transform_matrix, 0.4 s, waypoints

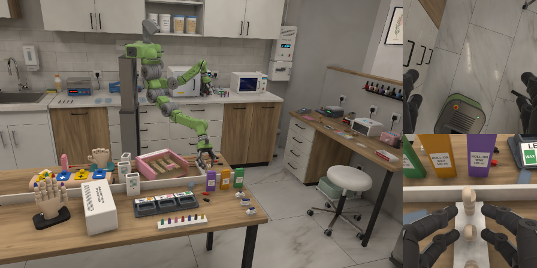R 458 -754 71, 14 -68 -72, -98 -21 0, 29, tips 18 -22 146, 18 23 147, -18 23 147, -18 -22 147. L 541 282 261, 27 2 -96, 45 -89 10, 126, tips 18 74 147, 18 -74 147, -18 -74 147, -18 74 147. Base. Camera 301 -2139 836, 7 92 -38, 100 -6 5
right matrix: 0.151 -0.978 0.143 0.458 -0.705 -0.208 -0.678 -0.754 0.692 0.002 -0.721 0.071; gripper: 0.029; thumb: 0.018 -0.022 0.146; index: 0.018 0.023 0.147; middle: -0.018 0.023 0.147; ring: -0.018 -0.022 0.147
left matrix: 0.855 0.446 0.266 0.541 0.457 -0.889 0.023 0.282 0.247 0.103 -0.964 0.261; gripper: 0.126; thumb: 0.018 0.074 0.147; index: 0.018 -0.074 0.147; middle: -0.018 -0.074 0.147; ring: -0.018 0.074 0.147
base: 0.000 0.000 0.000

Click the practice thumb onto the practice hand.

right matrix: 0.152 -0.978 0.143 0.458 -0.705 -0.209 -0.678 -0.754 0.693 0.002 -0.721 0.071; gripper: 0.013; thumb: 0.018 -0.014 0.146; index: 0.018 0.015 0.147; middle: -0.018 0.015 0.147; ring: -0.018 -0.015 0.147
left matrix: 0.855 0.446 0.266 0.541 0.457 -0.889 0.022 0.282 0.246 0.103 -0.964 0.261
base: 0.000 0.000 0.001
